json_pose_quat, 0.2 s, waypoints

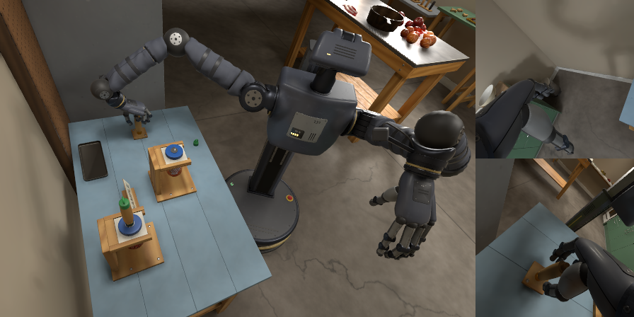R 122 -673 78, 0 1 -100, -60 80 0, 42, tips 15 19 124, 24 75 125, 6 75 125, -10 40 65, -22 39 59. L 594 85 450, 0 0 -100, -100 0 0, 96, tips 15 12 123, 21 -106 124, 4 -106 125, -13 -107 122, -28 -104 102. Base. Camera 904 -267 915, -65 4 -76, -16 97 19
{"right": {"position": [0.122, -0.673, 0.078], "rotation": [0.001, -0.313, 0.950, 0.003], "gripper": 0.042, "thumb": [0.015, 0.019, 0.124], "index": [0.024, 0.075, 0.125], "middle": [0.006, 0.075, 0.125], "ring": [-0.010, 0.040, 0.065], "little": [-0.022, 0.039, 0.059]}, "left": {"position": [0.594, 0.085, 0.450], "rotation": [0.000, 0.707, -0.707, 0.000], "gripper": 0.096, "thumb": [0.015, 0.012, 0.123], "index": [0.021, -0.106, 0.124], "middle": [0.004, -0.106, 0.125], "ring": [-0.013, -0.107, 0.122], "little": [-0.028, -0.104, 0.102]}, "base": [0.000, 0.000, 0.000]}

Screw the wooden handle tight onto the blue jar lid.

{"right": {"rotation": [0.001, -0.313, 0.950, 0.002], "ring": [-0.010, 0.040, 0.066], "little": [-0.021, 0.039, 0.060]}}
